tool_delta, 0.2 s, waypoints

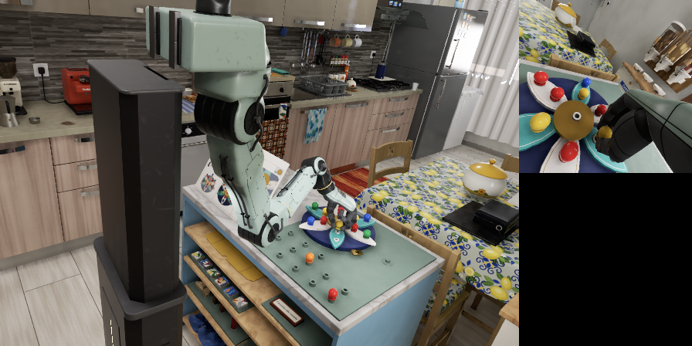R 378 737 1177, 5 100 -1, 99 -5 -9, 12, tips 20 39 148, 31 71 150, 8 70 149, -13 52 68. Base. Camera 812, 5 43 90, 99 -11 0

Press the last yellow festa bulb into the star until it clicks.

R500500503500500500488t502517495i498490497m500494497r500499500 B500500500
